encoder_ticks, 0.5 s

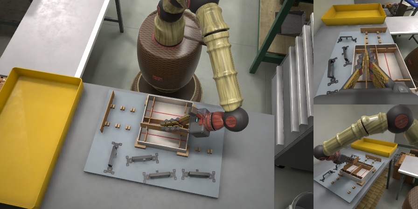R joints -37 32 11 75 -45 92 -52, 620 195 948, 13 -79 -60, -98 -17 1, 2. Torso joints 23. Base. Camera 1030 310 1935, -44 -16 -88, -36 93 0
1629,2410,2178,2903,1531,3093,1456,2,23,0,0,2048

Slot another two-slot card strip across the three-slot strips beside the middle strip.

1628,2416,2191,2911,1531,3073,1479,0,23,0,0,2048
